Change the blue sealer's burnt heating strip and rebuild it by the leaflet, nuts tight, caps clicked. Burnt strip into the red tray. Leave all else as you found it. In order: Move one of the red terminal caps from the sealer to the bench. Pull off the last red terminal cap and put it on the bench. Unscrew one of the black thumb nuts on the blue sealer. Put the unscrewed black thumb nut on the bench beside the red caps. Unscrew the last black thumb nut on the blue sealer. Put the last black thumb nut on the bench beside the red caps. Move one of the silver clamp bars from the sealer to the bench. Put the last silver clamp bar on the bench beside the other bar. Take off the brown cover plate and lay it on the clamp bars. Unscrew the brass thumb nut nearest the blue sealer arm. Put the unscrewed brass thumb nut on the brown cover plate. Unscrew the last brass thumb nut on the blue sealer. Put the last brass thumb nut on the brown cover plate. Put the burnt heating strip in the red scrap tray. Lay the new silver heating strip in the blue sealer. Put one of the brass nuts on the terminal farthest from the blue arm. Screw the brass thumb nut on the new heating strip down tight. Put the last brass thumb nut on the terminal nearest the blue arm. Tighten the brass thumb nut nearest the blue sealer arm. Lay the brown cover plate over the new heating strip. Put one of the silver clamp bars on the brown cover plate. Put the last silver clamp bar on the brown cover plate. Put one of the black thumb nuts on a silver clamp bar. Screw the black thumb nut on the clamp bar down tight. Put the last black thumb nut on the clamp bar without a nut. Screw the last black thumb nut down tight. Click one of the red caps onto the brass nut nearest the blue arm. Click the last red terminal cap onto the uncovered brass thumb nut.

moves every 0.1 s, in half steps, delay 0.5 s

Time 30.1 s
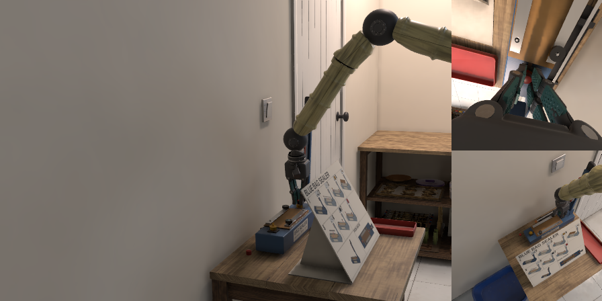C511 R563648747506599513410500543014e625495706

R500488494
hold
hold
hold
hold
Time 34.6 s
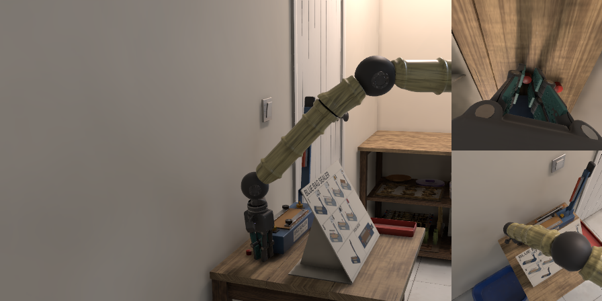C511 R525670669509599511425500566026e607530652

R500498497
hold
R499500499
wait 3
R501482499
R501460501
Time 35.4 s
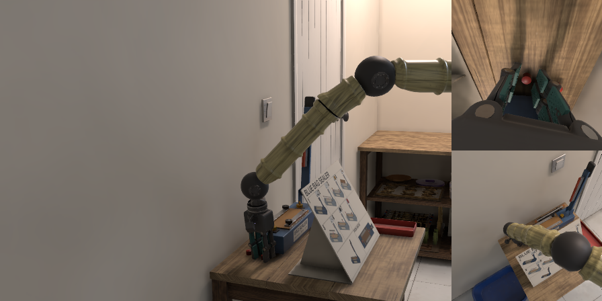C511 R525669668509599511425500566033e607530652

R499430501500498500500e505442507
R500414506500498500503e508430509
R506416527499510501500e511426521
R516430557499524501500
R528448586497536503500
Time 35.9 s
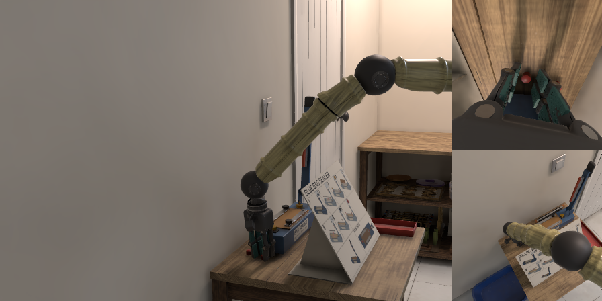C511 R525667669509599511425500566033e607530652

R536464604496544504500
R541476611495546506500
R542482612495544506500
R542492612498540506500
R541500614499540504500e516488573
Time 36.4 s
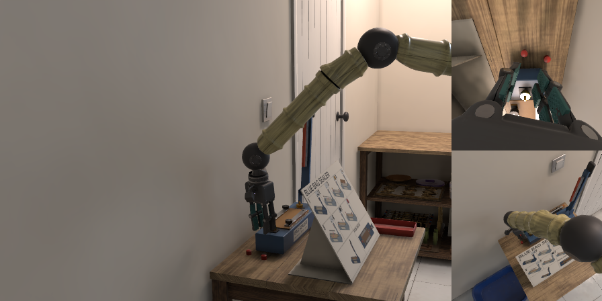C511 R527647678509599509433499574036e610511656

R542504615499538504500e519492575
R542506612500536506500e517496568
R538506595500532506500
R530504575502526504500
R522502551501518501500
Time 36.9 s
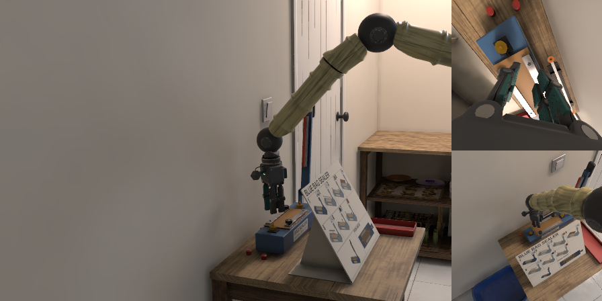C511 R538642709505600502469500595036e614500675

R513500530501512501500
R506500514
hold
R501498499500500500500
hold
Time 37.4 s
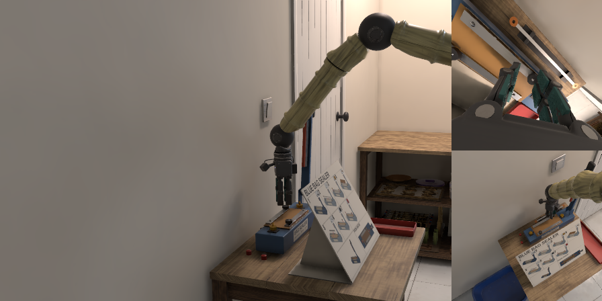C511 R548644736501600500499500600036e619499693

hold
R498498496
hold
hold
hold
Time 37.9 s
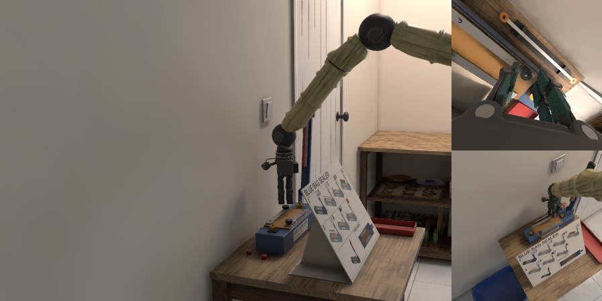C511 R549644739500600500503500600036e620499695

hold
R503498500
R501498501
hold
hold
R501498499
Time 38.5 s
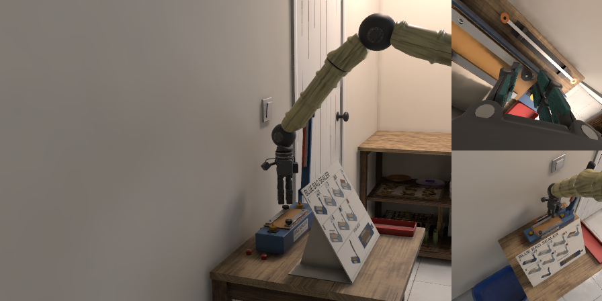C511 R549644738500600500503500600036e619499695

R503498500
R503504500
R503516500
R503524500
R503524500
R501516499
hold
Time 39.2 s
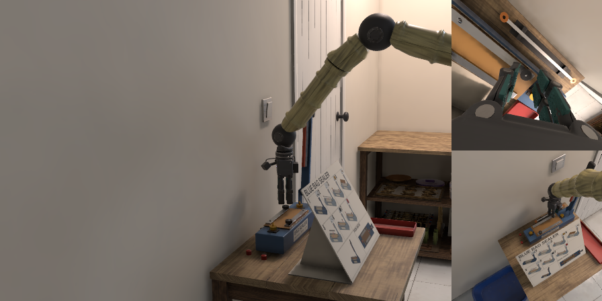C511 R549644739500600500503500600036e620499695

hold
R501498499500500500481
hold
hold
hold
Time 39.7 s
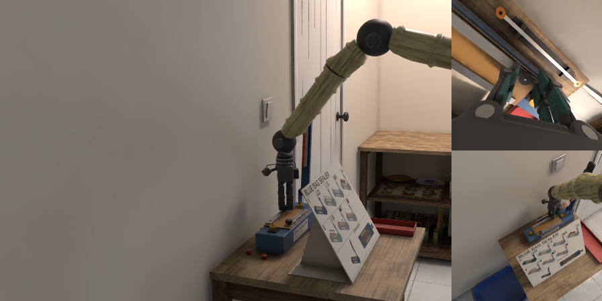C511 R549650739500600500503500600036e618503696

hold
R501500501501500501494
hold
hold
R503498503500456500500
R503498503500410500500e519494548
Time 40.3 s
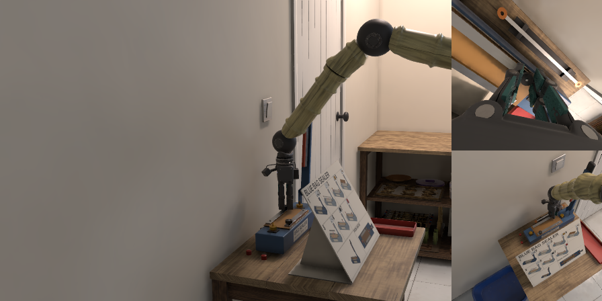C511 R549650738500600500502500600022e618503696

R503500503500394500500
R503500500500394500500
R503500500499394499500e526502561
R503500500499394499500
R504500501497392500500
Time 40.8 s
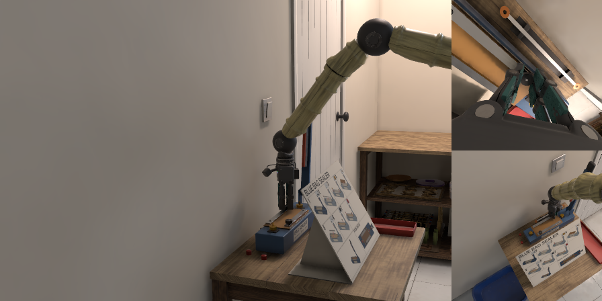C511 R549650738500600500489500599022e619503697

R503500500497392500500
R504500498499394499500e527512554
R506500500499394499500
R506500500499394499500
R506500500499394499500e527522551
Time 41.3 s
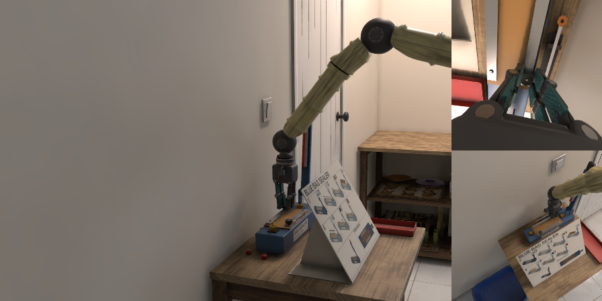C511 R549650738500600501410500544021e625502711

R506500500499394499500
R507500501499394499500
R507500501499394499500e524528545
R507500501499402499510
R507500501500442500500
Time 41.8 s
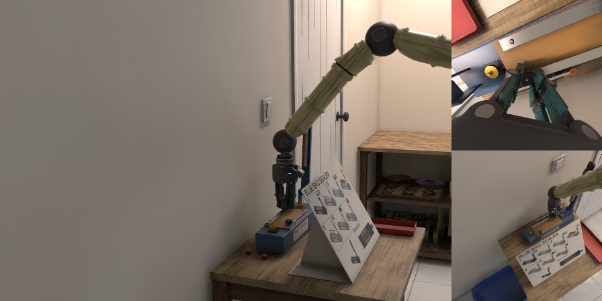C511 R549650738499600500416500446021e632505725

R507502501500492500500
R500498497500544500500
R498498496500584500500e484484473
R498496493501600499500
R501496493501602499500e477486463
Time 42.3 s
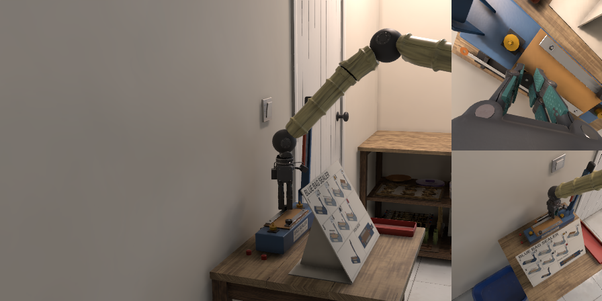C511 R549649738500600500500500400022e639511736

R500496494501602501500
R503498497501602501500
R503496497500602500500
R501498499500602500500e478496462
R500500500501600499500
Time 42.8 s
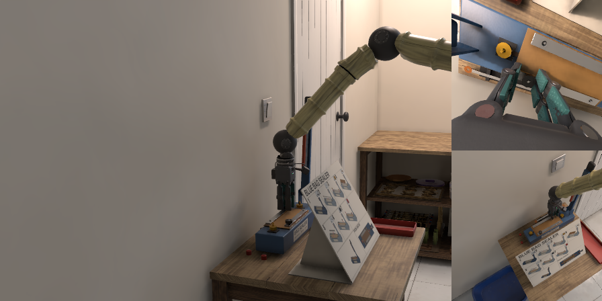C511 R549650739500600500456500410032e636508732

R500500503501602499500
R499500501500602500500e478498456
R500500503500602500500
R502500504500600500500
R500496500503600500500e479500452
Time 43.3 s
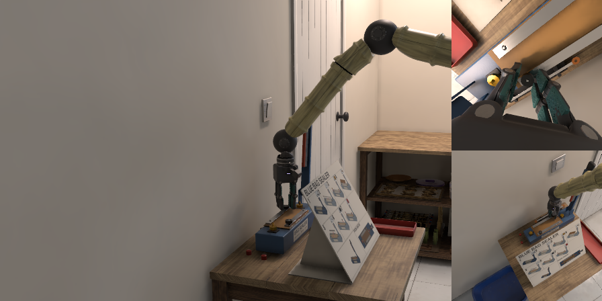C511 R549649738500600500401500487032e630503720

R500496497503600500500
R500496494501594501485
R501498496500568500500
R500498500500528500500
R501500501500470500500
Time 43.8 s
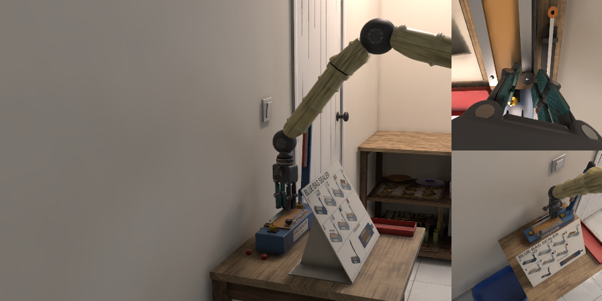C511 R549650739500600499435501576032e623502707

R503500500500418500500
R503500500500396500495e523494555
R503500500500394500500
R504500501499394499500
R504500501499394499500
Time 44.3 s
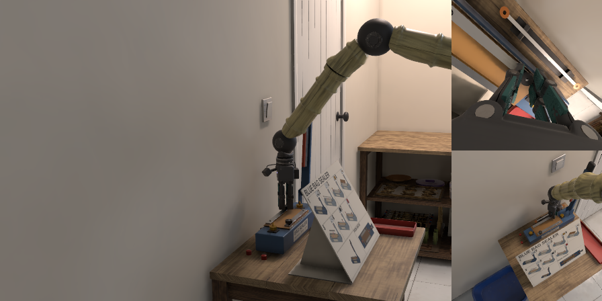C511 R549650738500600500499500600021e619503697

R504500501497394500500e529508563
R504500501497394500500
R504500501499394499500
R504500501499394499500e527516554
R504500501499394499500
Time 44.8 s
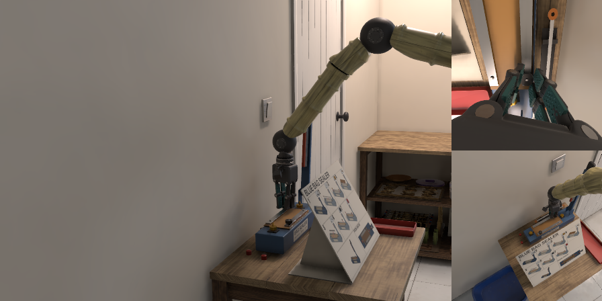C511 R549650738500600501420500560021e624502708

R504500501499394499500e527522551
R504500501500394500500
R506500502500394500500
R506500502499392499500e527526545
R506500502499400499500
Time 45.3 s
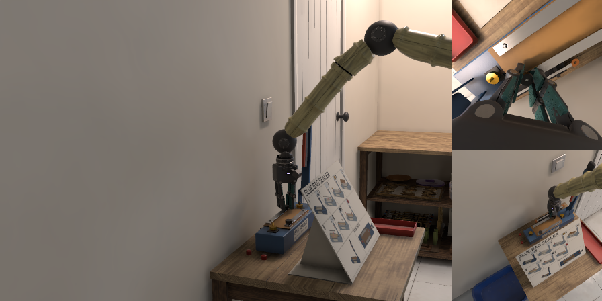C511 R549649738500600500407500463021e631504723

R506500502500440500500
R506500502500480500500
hold
hold
R501498499500500500500
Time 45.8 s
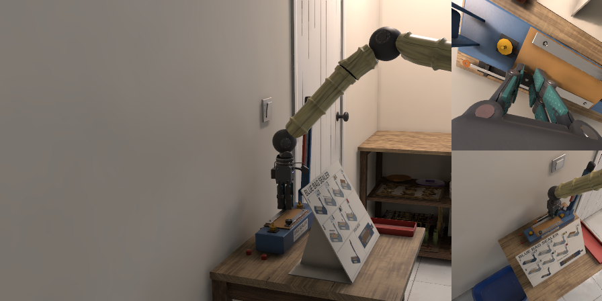C511 R549649738500600500483500401021e638510735

hold
hold
hold
R501498499
hold
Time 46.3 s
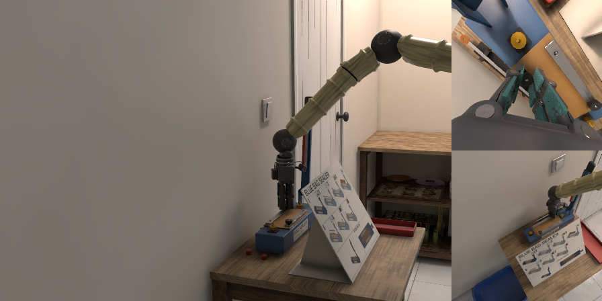C511 R549649738500600500510500400021e640512738

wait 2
R501500499500504500511
R503500500501514499500
R503502500501548499500
R500500497500584500500
R501496496500600500500e481480467
R501494496501600501500
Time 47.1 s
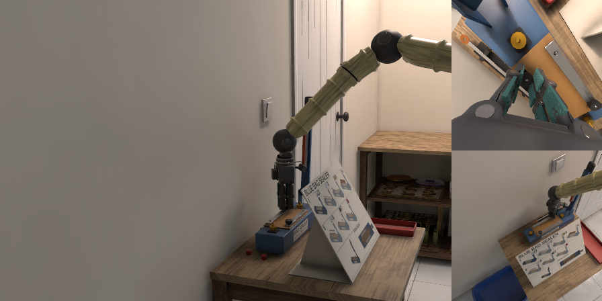C511 R549649738500600500510500400021e640511737

R501496499501602499500
R501498499501602499500
R501498499501600501500e478488462
R501498499501600501500
R501498499500600500500
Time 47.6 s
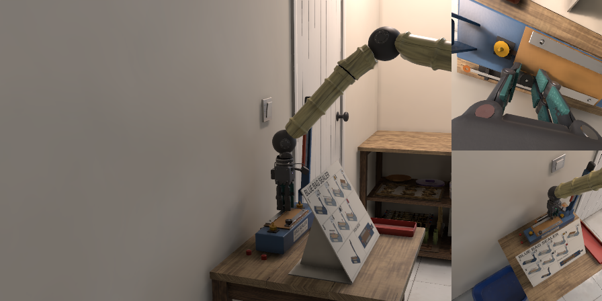C511 R549650738500600500456500410032e636508731

R500500500500602500500
R499500501500602500500e479496457
R500498500501600499500
R503496500501600499500
R501496499501600501500
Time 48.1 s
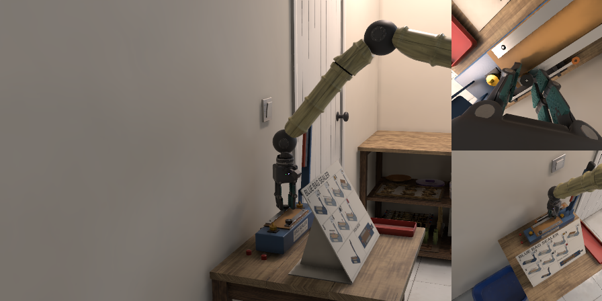C511 R549650738500600500401500487032e629503719

R501498499501602501500e480502453
R501498499501596499485
R500498500500568500500
R499498499500528500500
R503498500500470500500
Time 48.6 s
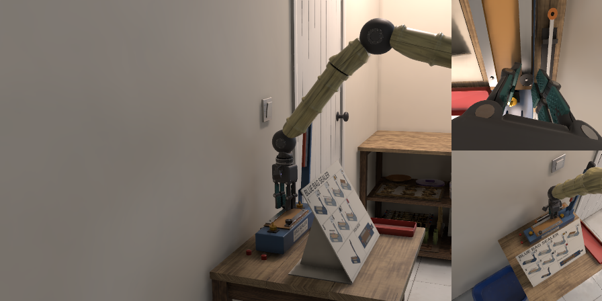C511 R549650738500600500434500575032e623502706

R503498500500418500500
R503498500500396500495e523494555
R501498499500392500500
R501498499499394501500
R501498499497396500500
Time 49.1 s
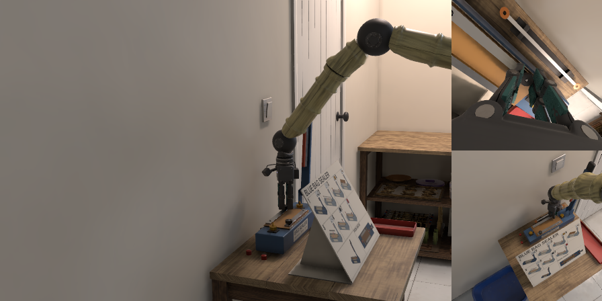C511 R549650738500600500499500600021e619503696

R501498499499394499500e528506559
R501500499499394499500
R501500499497394500500
R501500499497394500500
R501500499499396499500
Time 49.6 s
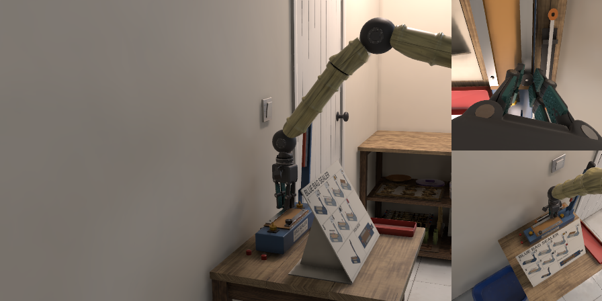C511 R549650738500600501420499560020e624502708

R501500499499396499500e529520552
R501500499499394499500
R503500500499396499500
R501500499497396500500
R501500499497402500511e525526541
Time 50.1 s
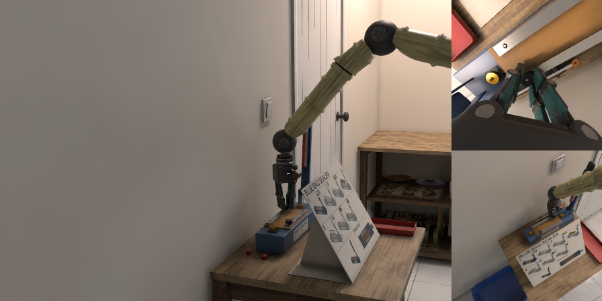C511 R549649738500600501407500462020e631504722

R501500499499442499500
R501500499500492500500
R501500496499546501500
R503498497500586500500e487482475
R503496497500600500500
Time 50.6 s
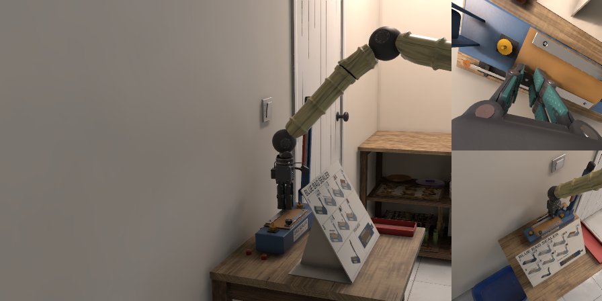C511 R549649738500600501482501402020e637509734

R502494494501602501500
R502496494503602500500e476486460
R500496494501602499500
R503496497500600500500
R500496497501600501500
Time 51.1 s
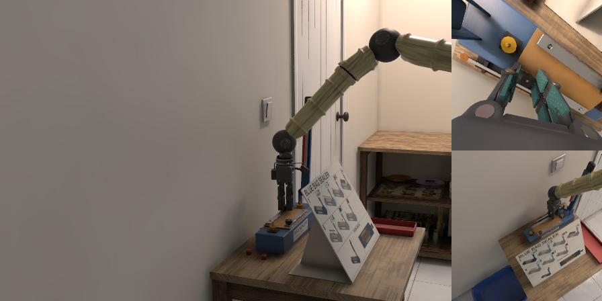C511 R549650739500600500474500403032e637509734

R501498499501602499500
R501500499501602499500e475504459
R500502500500602500500
R499502504500600500500
R500502506500600500500
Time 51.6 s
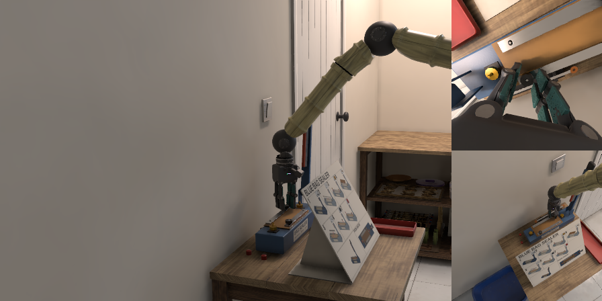C511 R549649738500600500405500468032e631503722

R500500503501600501500e480498453
R500496497503602500500
R501496496501594499485
R503496497500566500500
R501498499501528501500
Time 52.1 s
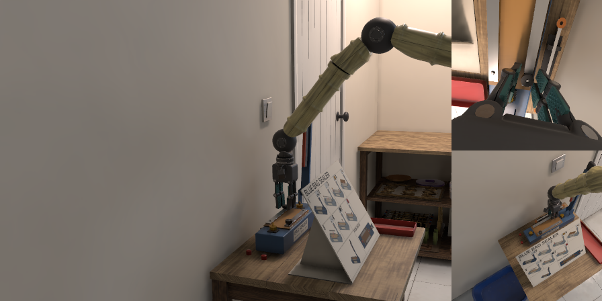C511 R549649738500600500421500561032e624502709

R503498500500470500500e508496518
R501498499500418500500
R503498500500396500496
R501498499500392500500e523498558
R501498499499394499500
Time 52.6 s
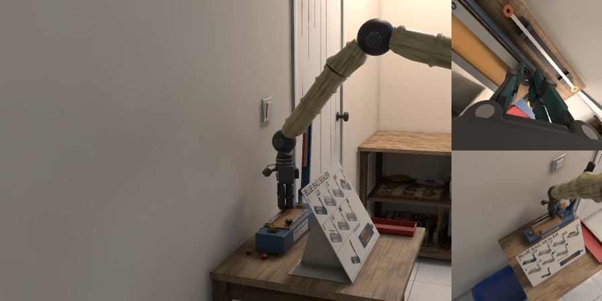C511 R549650738500600500496500600020e619503697

R501498499497394500500
R501498499497394500500
R501498499497396500500e527510556
R501498499499394499500
R501498499499396499500e527516554
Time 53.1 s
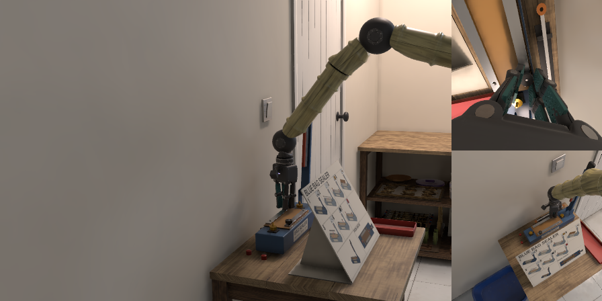C511 R549650738500600501434499575020e623502706

R501500499497396500500
R501500499497396500500
R503500500499394499500
R501500499499396499500e527522545
R503500497497394500500
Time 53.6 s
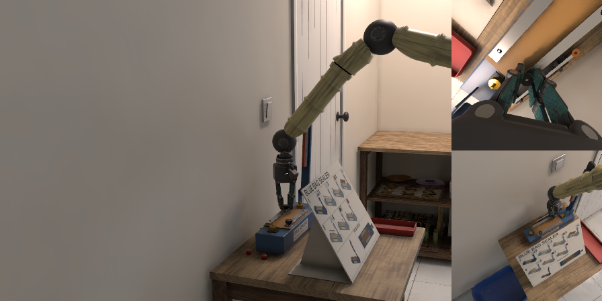C511 R549649738500600501402500482020e629504719

R503500500497402500500
R503500500499440501500
R501500499500480500500
hold
hold
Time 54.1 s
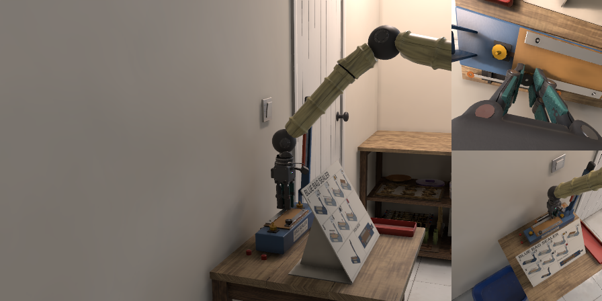C511 R549649738501600501463501407020e636509732

R503500500500504500511
R503500500500514500500
R501500499500550500500e494490486
R501498496500586500500
R501496496500600500500
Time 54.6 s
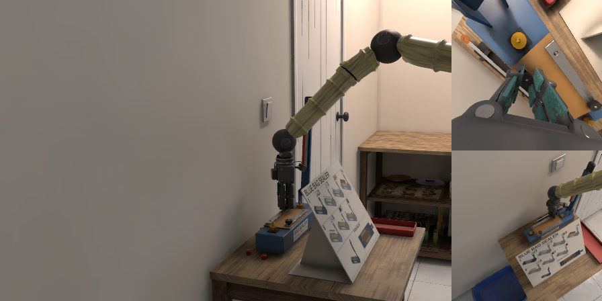C511 R549649738500600500510500401020e639511737

R501494496503602500500e479480463
R501496496503602500500
R501496496500602500500
R501496496500600500500
R503498497501602499500
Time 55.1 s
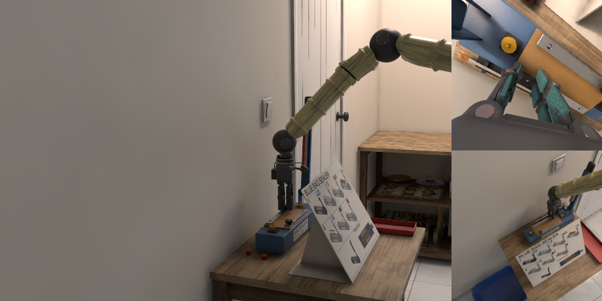C511 R549650739500600500474500403031e637509734

R501498499501600499500e475500459
R500498500501600501500
R501500501501600501500
R500500503500602500500e478502456
R499502504500600500500
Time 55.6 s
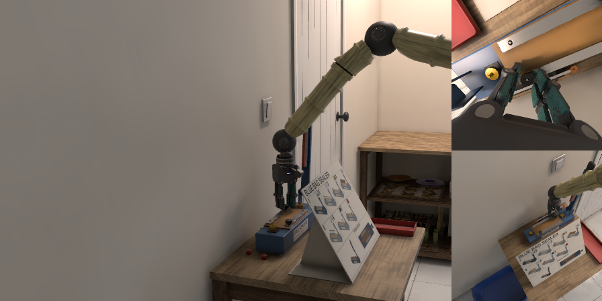C511 R549649738500600500405500469031e631503722

R500502503500600500500
R500496497501602499500e479502452
R501494496501596499485
R503496497501566501500
R501498499501528501500
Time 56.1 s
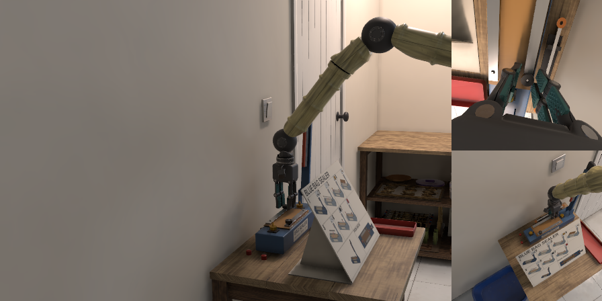C511 R549649738500600500421500561031e624502709

R501498499500470500500
R501498499500418500500
R501498499500396500500
R501498499500394500500e525498557
R501498499499394499500
